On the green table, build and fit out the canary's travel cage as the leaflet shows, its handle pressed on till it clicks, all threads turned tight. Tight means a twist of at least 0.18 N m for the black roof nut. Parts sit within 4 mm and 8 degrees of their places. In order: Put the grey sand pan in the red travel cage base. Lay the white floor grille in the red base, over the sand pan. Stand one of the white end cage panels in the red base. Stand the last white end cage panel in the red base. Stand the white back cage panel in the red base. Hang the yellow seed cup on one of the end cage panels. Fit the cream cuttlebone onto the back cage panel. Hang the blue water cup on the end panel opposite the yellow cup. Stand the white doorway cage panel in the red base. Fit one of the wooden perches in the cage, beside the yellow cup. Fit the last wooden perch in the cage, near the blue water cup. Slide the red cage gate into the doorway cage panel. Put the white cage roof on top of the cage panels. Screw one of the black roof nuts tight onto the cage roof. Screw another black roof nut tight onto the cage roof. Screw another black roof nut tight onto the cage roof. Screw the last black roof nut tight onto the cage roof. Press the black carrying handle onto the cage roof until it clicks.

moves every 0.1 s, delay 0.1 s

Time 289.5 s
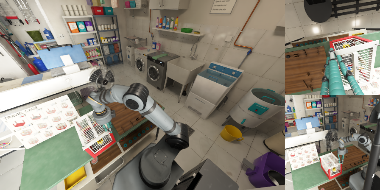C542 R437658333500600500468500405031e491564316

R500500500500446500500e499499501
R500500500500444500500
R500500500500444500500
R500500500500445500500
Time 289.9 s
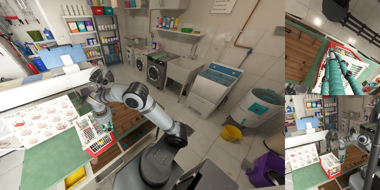C542 R437658333500600500541500409031e490563317

R500500500500445500500
R500500500500444500500
R500500500500444500500
R500500500500445500500
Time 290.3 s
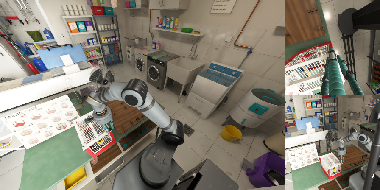C542 R437658333500600500595500469031e489560318

R500500500500445500500e498499501
R500500500500445500500
R500500500500444500500
R500500500500444500500
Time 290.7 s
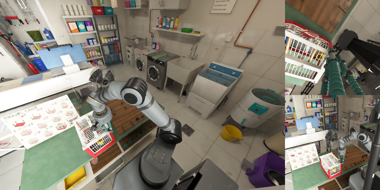C542 R437658333500600500587500549031e489559319

R500500500500444499500
R500500500500445499500
R500500500500445500500
R500500500500444500500e500499500
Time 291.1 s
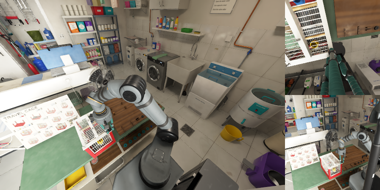C542 R437658333500600500521500598031e488557319

R500500500500444500500
R500500500500445500500
R500500500500445500500
R500500500500448500500
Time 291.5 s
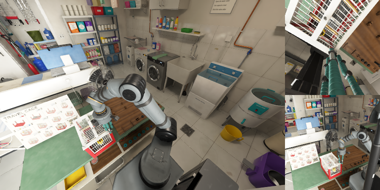C542 R437658333500600500442500581031e487556320

R500500500500467499500
hold
hold
R500500500500500500500
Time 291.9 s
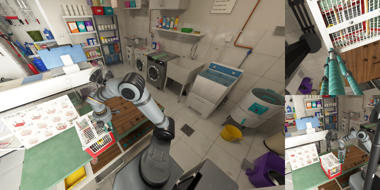C542 R437658333500600500410500543031e487555320

hold
hold
R500500500500500500469
hold
hold
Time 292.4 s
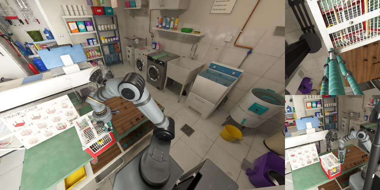C542 R437658333500600500410500543030e487555320

hold
hold
hold
R500499499500504500500
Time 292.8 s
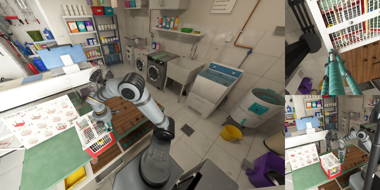C542 R437658333500600500410500543024e487555320

R500499499500524500500
R500499499500545500500e504504498
R500499499500554500500
R500499499501555500500
